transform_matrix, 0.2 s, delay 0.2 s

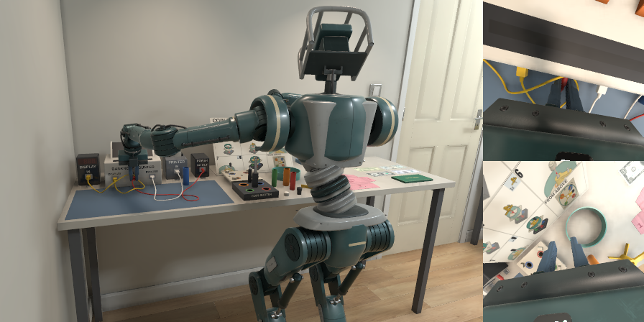R 483 -18 184, 23 -13 -96, -49 -87 0, 28. L 463 621 48, 26 0 -97, 0 -100 0, 11. Base. Camera -909 644 460, 91 -33 -24, -33 -94 3
right matrix: 0.839 -0.494 0.230 0.483 -0.477 -0.870 -0.126 -0.018 0.262 -0.004 -0.965 0.184; gripper: 0.028
left matrix: 0.966 0.001 0.257 0.463 0.000 -1.000 0.003 0.621 0.257 -0.002 -0.966 0.048; gripper: 0.011
base: 0.000 0.000 0.000

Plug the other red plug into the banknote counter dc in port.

right matrix: 0.839 -0.494 0.229 0.483 -0.478 -0.869 -0.127 -0.018 0.261 -0.003 -0.965 0.184
left matrix: 0.966 0.001 0.259 0.461 0.001 -1.000 0.002 0.621 0.259 -0.002 -0.966 0.048; gripper: 0.024
